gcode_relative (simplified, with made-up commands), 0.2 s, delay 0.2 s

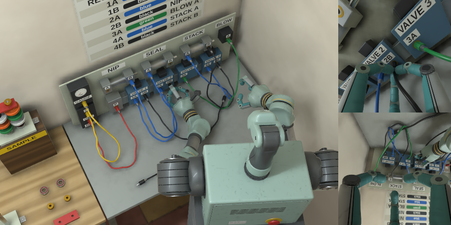R 519 -82 240, 73 40 -56, -26 91 31, 41, tips 0 -28 132, 25 15 132, -24 14 132. L 649 191 70, 91 42 -6, 40 -89 -24, 5, tips 0 10 132, 10 -6 132, -9 -5 133. Base. Camera -473 249 1761, 51 -2 -86, -5 -100 -1

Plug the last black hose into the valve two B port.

T1 G91 G1 X0.7 Y0.4 Z-0.3 A0.0 B0.0 C0.0 S41.4
T2 G91 G1 X-14.0 Y-8.6 Z-4.5 A0.0 B0.0 C0.0 S7.8
